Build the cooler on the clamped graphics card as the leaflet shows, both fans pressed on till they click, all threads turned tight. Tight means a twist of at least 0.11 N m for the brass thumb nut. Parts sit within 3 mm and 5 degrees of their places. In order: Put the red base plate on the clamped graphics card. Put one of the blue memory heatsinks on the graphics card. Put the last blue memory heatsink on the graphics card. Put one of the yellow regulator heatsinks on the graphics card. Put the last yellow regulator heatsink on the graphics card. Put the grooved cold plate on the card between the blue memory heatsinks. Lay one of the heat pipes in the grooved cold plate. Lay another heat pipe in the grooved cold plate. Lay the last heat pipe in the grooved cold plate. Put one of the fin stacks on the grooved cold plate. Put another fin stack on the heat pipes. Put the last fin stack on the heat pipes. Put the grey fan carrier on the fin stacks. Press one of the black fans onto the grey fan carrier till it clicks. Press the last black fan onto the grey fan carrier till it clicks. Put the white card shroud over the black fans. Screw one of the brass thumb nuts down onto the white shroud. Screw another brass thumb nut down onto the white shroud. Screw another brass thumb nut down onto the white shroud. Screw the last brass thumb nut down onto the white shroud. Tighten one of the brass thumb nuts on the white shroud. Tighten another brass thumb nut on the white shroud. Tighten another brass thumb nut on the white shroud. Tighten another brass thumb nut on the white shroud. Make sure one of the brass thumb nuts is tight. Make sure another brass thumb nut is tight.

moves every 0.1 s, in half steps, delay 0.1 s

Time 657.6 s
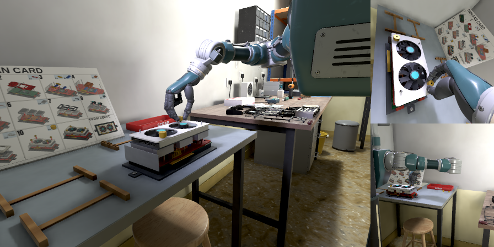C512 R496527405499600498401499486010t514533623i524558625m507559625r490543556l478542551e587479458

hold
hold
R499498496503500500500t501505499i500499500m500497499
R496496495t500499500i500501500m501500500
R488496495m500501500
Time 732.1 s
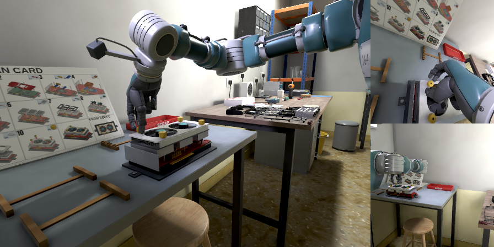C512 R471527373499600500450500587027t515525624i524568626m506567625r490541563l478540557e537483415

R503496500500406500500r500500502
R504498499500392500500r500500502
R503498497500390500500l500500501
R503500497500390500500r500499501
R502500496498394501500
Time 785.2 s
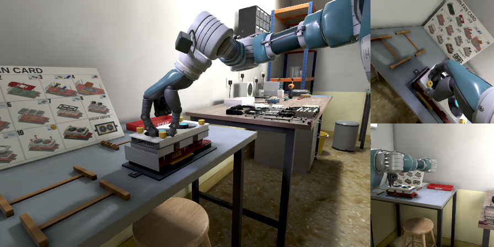C512 R487526361499600499405499531028t515525625i524568626m507568626r490540565l479539558e550480428

R506474522500474500500r500500501
R508480536502466499500
R510486542502462499500
R510492545500460500500
R510494545500460500500
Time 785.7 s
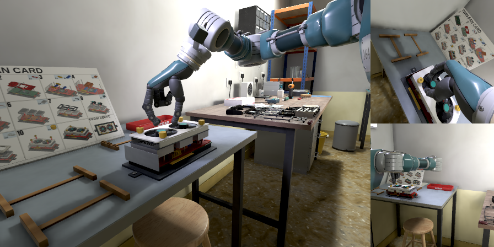C512 R489521370500600500400500503027t515526624i524568626m507568625r490540566l479539559e563477437

R511494546500460500500
R510496545500460500500e565486528
R511496546500460500500e561486524
R511498546500460500500e554488519
R510498545500460500500
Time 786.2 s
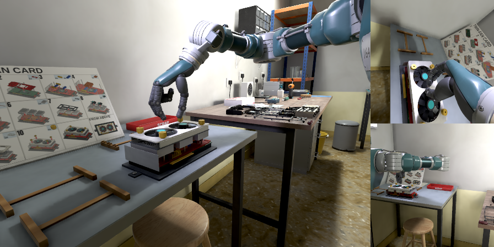C512 R492520382500600499405500469027t515526624i524568626m507568625r490540566l479539559e578474443

R510498545500458500500
R510496545500458500500
R511498546500458500500
R511502546500460500500
R511506546500460500500
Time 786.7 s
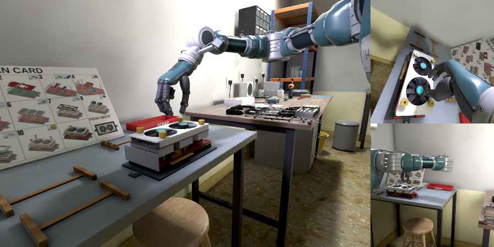C512 R494520394500600499421499438027t515526624i524568626m507568625r490540566l479539559e585474445

R511510546501460502500
R510514542501458502500
R509522535500460500500
R505526524500466500500
R505524514502474499500
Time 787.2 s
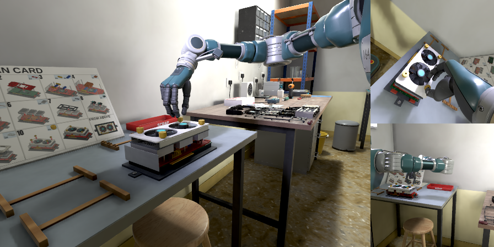C512 R496525404500600499446499416027t515526624i524568626m507568625r490540566l479539559e585478444

R502516506503482500500
R502510499e490498498
hold
R500500497500500500500
hold
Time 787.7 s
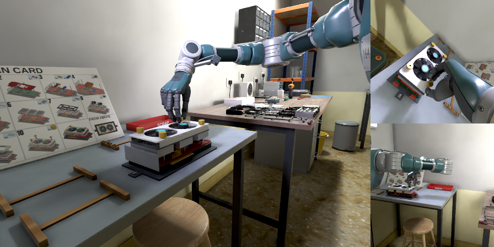C512 R496527405500600500453500412027t515526624i524568626m507568625r490540566l479539559e584478444

hold
Rt500505500i499495500m500496500
R502498499i499494500m500495500
Rt500505500i500494500m500495500
Rt500504500i500494500m500495500
Rt500504500i500494500m500495500
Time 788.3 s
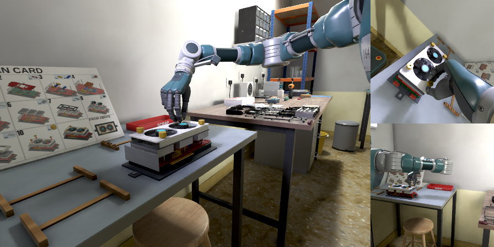C512 R496527405500600500453499412016t515531624i524561626m507563625r490540566l479539559e584478444

R500500497500504500500t500504500m500495500
R500500497500524500500t500504499i500497499m500498499
R500500497500548500500t501516495i499493497m499494497r500500498l500501498
R503500497500570500500t503526489i497488495m499490494r500500497l501500497
R502498496500576500500t504529487i497487494m499488494r500500497l501501497
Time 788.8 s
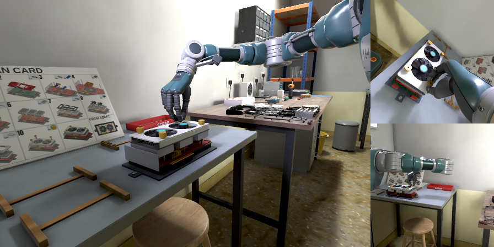C512 R496527405500600499435499424009t514534624i524557625m506559625r490540565l478539558e589477445

R499496496500554500500i497485494m499487494r500500497l501501497
Rr500500497
Rr500500497l500500498
Rr500500497l500500498
hold
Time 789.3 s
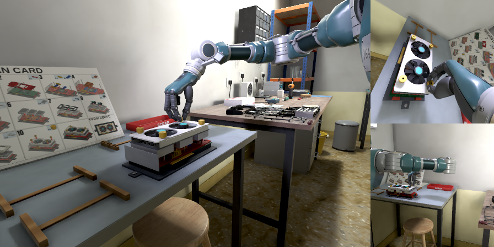C512 R496527405500600499415499447007t514535624i524555625m505558624r490540560l479540554e593476446

R499496496501510502500t506527488i496487494r500501498l500501498
R499496496501530502500
R500496497500548500500e510488502
R500496497500562500500i497487495m500489495r499501498l500501499
R499496498500568500500
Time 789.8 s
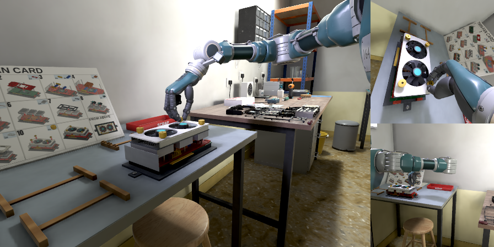C512 R496527405500600499406499467007t514535624i523556625m505558625r490541558l478541552e594475446

R499496498500572500500
R499496498500558500500i498485494m500488494r500502499
R499496498501532502500t506526489
hold
Rt506525490i497488495
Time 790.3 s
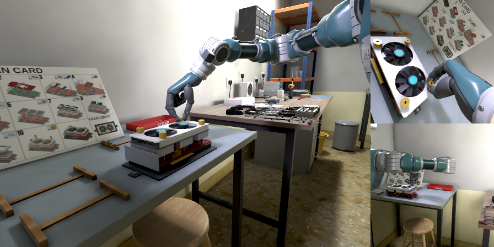C512 R496527405499600499401499510007t514535624i524555625m505558625r490543556l478542551e592476446

Rt506524491m500489495
R499498498500504500500t506522491i497489495m500490495
R499498498500522500500
R500498497500542500500t506522492i497490496m500491496
R500498497500562497500
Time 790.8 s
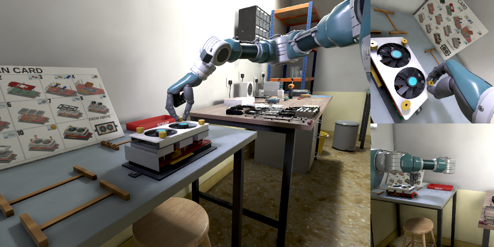C512 R496527405498600499403499524007t514535624i525555625m506558625r490543556l478542551e590477445

R499498498500572497500t507524490i497489495m500490495e445506489
R499498498502578499500
R499498498501580502500t507523491m500490495
R499498498500580500500e429512477
R499498498502574499500
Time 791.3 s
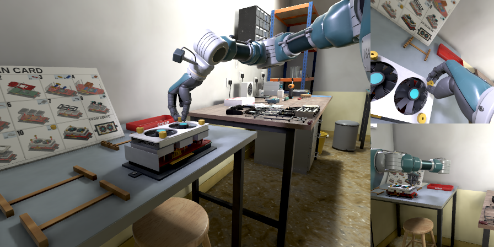C512 R496527405498600499437500577007t512535624i525554625m506559625r490543556l478542551e575480441

R500496500502548499500t509524491
R502496499502522499500t511524490i496490496m499488494
Rt511525490
hold
Rt511526489i497489495
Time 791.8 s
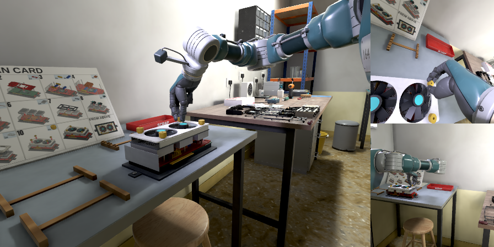C512 R496527404498600500455499589008t513534624i523555625m507560625r490543556l478542551e569481439

R503498500t505514496i499494498m499493497
Rt493498500i501501500m500499500
Rt493497500i501502500m500501500
Rt494497500i500502500m501502500
Rt497498500i500502500
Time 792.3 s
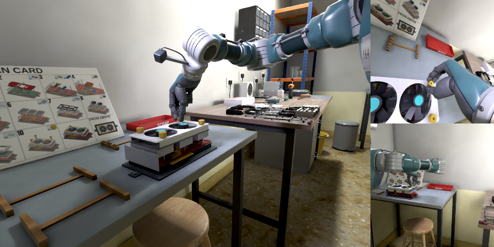C512 R496527405498600500455499589012t514532624i524557625m506561626r490543556l478542551e569480439

Rt498498500i500503500m500503500
Rt500493500i500510500m500507500r500498504l501498502
Rt501492500i500512500m500505500l500499503
Rt502496500i500507500m500503500r500498507l500498505
Rr500500504
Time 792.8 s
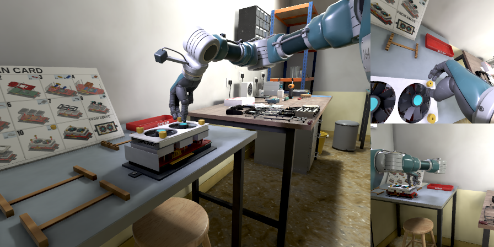C512 R496527405499600500455499589029t514524624i524569625m507567626r490541560l478540554e569480439

R500498497500478500500r500500504
R500498497500438500500r500500502l501500502
R502496499500404500500r500500502e591480534
R504496499500392500500r500500502l500500502
R503496497498390501500l500500502
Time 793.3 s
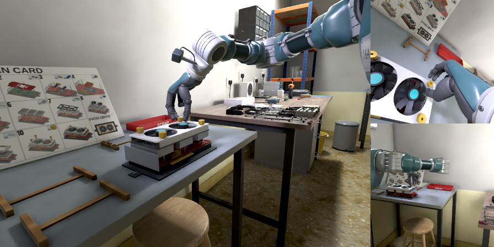C512 R496527405500600500415500553028t515525624i524568625m507568626r490541565l479539558e582477444

R502498496498392501500r500499501e578478517
R500498497498398501500
R500498497498406501500e531480505
R500498497498412501500
R499498498498416501500
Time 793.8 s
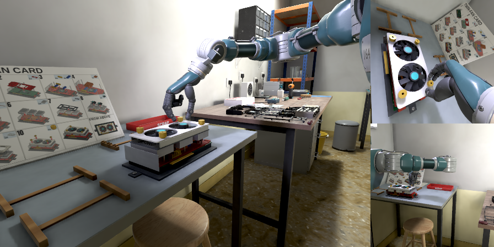C512 R496527405501600500404500472028t515525624i524568625m507568626r490540566l478539560e594473446

R499498498498416501500
R500500497498412501500
R502500499498402501500
R503500497498400501500
R500498497498414501500
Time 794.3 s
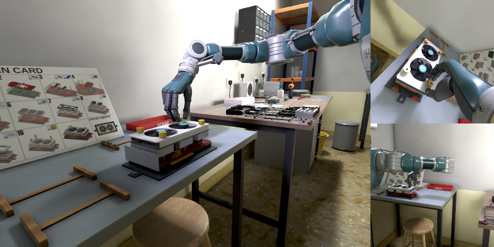C512 R496527405500600499452499413028t515525624i524568625m507568626r490540566l478539560e584477444

R502500496500438500500
R500500497500468500500
hold
hold
hold
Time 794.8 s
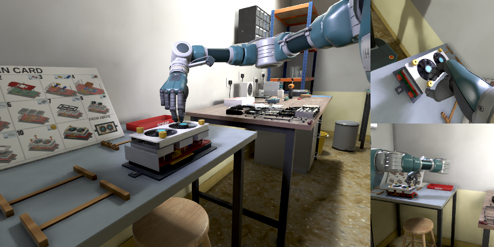C512 R496527405500600499478499402028t515525624i524568625m507568626r490540566l478539560e578479442

hold
R502500499503500500500t500504500i500497500m500495499
Rt500505500i500496500m500494499
Rt500505500i500496500m500495500
Rt500504500i500496500m500496500
Rt500504500i500496500m500496500
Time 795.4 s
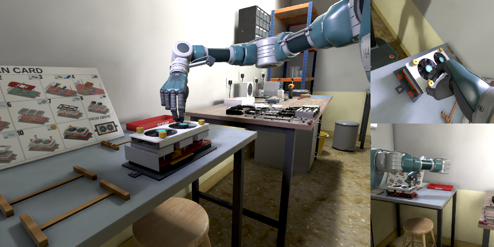C512 R496527405500600500478500402017t515531624i524564625m507561625r490540566l478539560e578478442

R500498497501504502500t500504500i500496500m500495500
R500498497501524502500t500502500i500496500m499500500
R500498497500548500500t500499500i500496501m500501500
R502500496500570500500t501507498i499499499m500496498e556488515
R502500496500576500500t502518494i498495497m500490496r500500498l501500498
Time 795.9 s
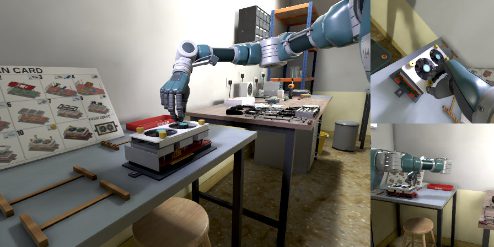C512 R496527405500600500451500413012t515532625i524558626m507560625r490540566l478539560e584477444

R502498496500554500500t503524491i498491496m499487495r500500497
Rt503524490i498490496m499487494r500500497l501500497
Rt505523491m499486494r500500497
Rt505525490i498490496m499486493r500500497l500500498
Rt506527488i498489496m499485492r500500497l500500498
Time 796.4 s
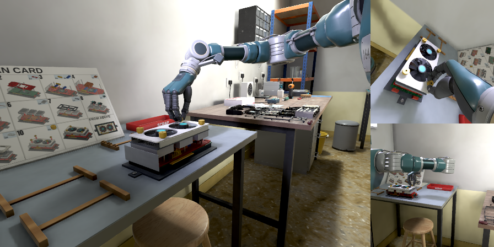C512 R496527405500600500432500426008t513535624i523557624m507559625r490540562l479539556e589476445

R500498497500510500500t506528488i498490496r500500497l500500498
R500498497500530500500r500501497l500501498
R502498496501548502500l500501498
R500498497501562502500
R500498497501568502500t508528488m497484492r500501498l500501498
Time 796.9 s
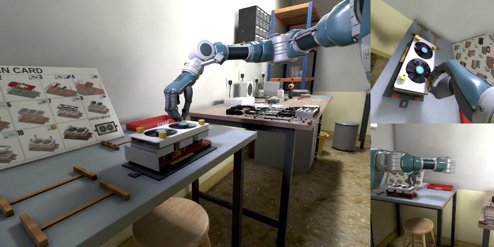C512 R496527405500600500415500448008t510535624i523556624m509560625r490541558l479541553e593475446

R499496498500572500500
R497496500498558501500t512528488i498492497m497482491e503494500
R497496500498534501500t513528488r499501499
hold
Rt515528488r499502499
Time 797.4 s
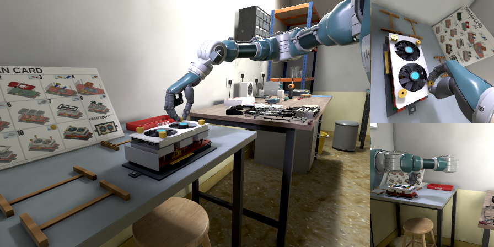C512 R496527404499600499401499484008t509535623i523556624m509559625r490542556l478541551e594474446

hold
R500496500502504499500
R502498499502528499500
R502498496500548500500
R502498496501542502500t514528487
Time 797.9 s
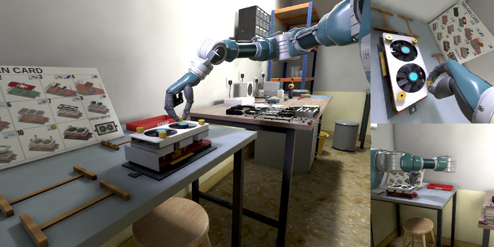C512 R496527405499600500400499500008t511535624i523557625m509559625r490543556l478541551e593474446

hold
Rt516528487m496482490
hold
hold
R502498493499528498500t516529487m495481490
R502498493499550498500
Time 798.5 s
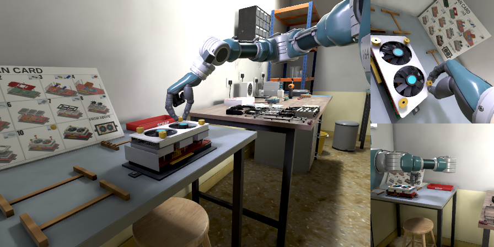C512 R496527406499600500401499514007t512535624i523559625m507555624r490543556l478541551e592475446

R501498492500544500500t515529486i498488495m498488493
Rt515529486i497484493m502508505
Rt505525488i497486494m501504503
Rt491516493i497485495m501503503
R497498497t490507498m500503503
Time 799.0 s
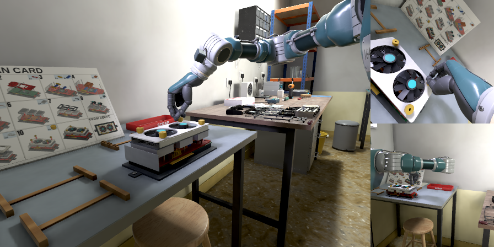C512 R497527405499600500405499532000t529554616i523560625m505540616r490543556l478541551e588476445

R500500497
R504502502t493510496i498486495m500502503
Rm500503502
Ri499485494
Rt494508495i499485494m500504502r500500501
Rt492497501i499493497m501511505r500498504l500500501
Rt490480505i499504499m501521507r501496505l500499503
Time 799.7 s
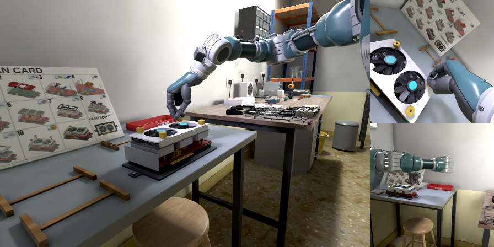C512 R496527404498600500405498532000t526553618i524559626m505542618r490543556l478541551e588476445

Rt489472506i500509500m501523508r500498508l501498505
Rt489472505i501509500m501525507
Rt488476504i501506501m501523507r500500504l500500502
Rt496491501m501522507r500500502l500500502
Rt500500501m501521506
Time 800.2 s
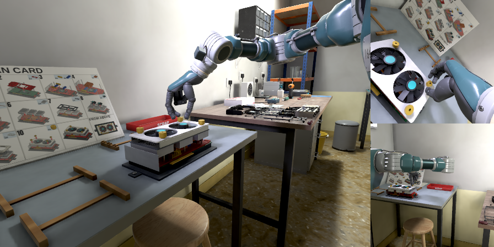C512 R497526405498600500405498532028t513522624i524568626m506561622r490540565l478540556e588476445

R500506497499486498500t502505500i500499499m500505501
R502498496499450498500m500493499l500500502
R502496496502420499500m500491499
R502496499500408500500m500494499e528478505
R499496498500410500500
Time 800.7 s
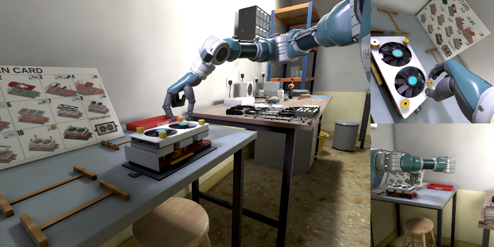C512 R496527405500600500400500496028t515526624i524567625m507570626r490540566l478540559e593474446

R497496500498414501500
R500498497498414501500
R502500499500412500500
R502500499500406500500
R499500496500412500500e445512489
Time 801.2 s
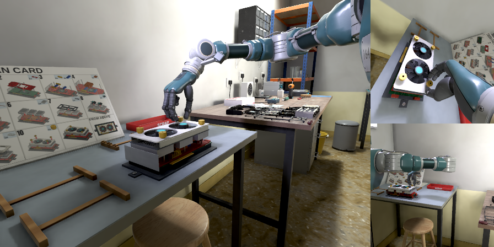C512 R496527405500600500429500429027t515526624i524568625m507568625r490540566l478540559e588475445

R500500494498428501500
R502500496500456500500
R503500497500480500500
hold
hold
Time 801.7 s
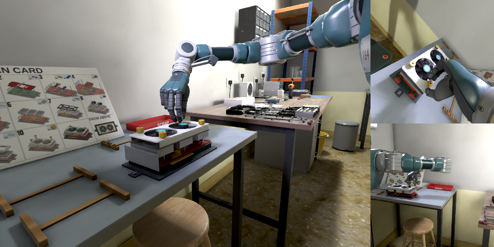C512 R496527405500600500466500406027t515526624i524568625m507568625r490540566l478540559e581476443

hold
Rt500503500i500498501m500496500
Rt500505500i500496501m500495500
R502500499t500505500i500495500m500495500
Rt500505500i500493500m500495500
Rt500505500i500494500m500495500
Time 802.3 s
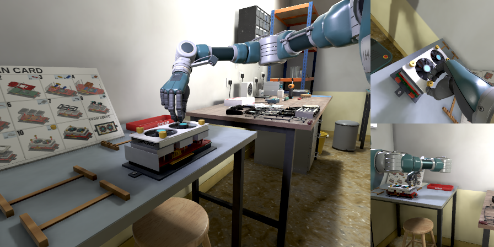C512 R496527405500600500466500406018t515531625i524563626m507563625r490540566l478540559e581476444

R500498497500504500500t500505500i500494500m500495500
R500498497500524500500t500501500i500498500m500499500
R500500497500548500500t501510497i499495498m499495498r500500499l501500499
R502500499500570500500t502519493i498491496m499492496r500500497l501500497
R500498497500576500500t503520492i498491496m499491495e549480510
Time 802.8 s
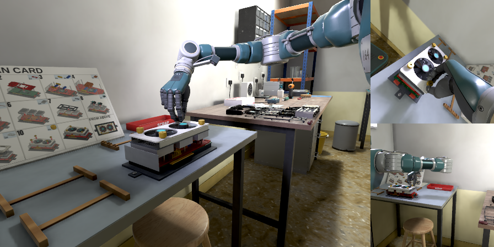C512 R496527405500600500447500415010t514534625i524558626m506559626r490540565l479540559e587476445

R499498496500554500500t505521492i498489496m500489495r500500497l501500497
Rt507523491i497488496m499486494r500500497
Rt508526489m499485493l500500498
Rt509530487i496488495m499484492r500500497l500500498
Rl500500498
